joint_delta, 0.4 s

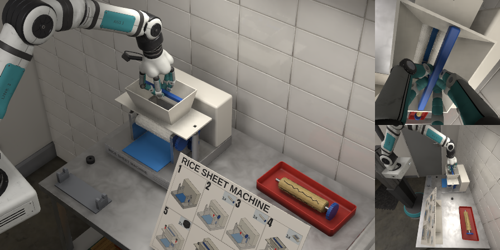R joints -8 36 86 0 47 32, 703 94 267, 18 2 -98, 91 -40 16, 11, tips 0 -25 146, 9 -1 150, 2 4 144, -6 9 148, -22 -10 146. Torso joints 830. Base. Camera -195 -1190 1438, 47 60 -65, 78 -63 -3

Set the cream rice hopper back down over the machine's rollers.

R501505501500495499503t500520489i466510473m487479480r519474475l523517485 B500500500
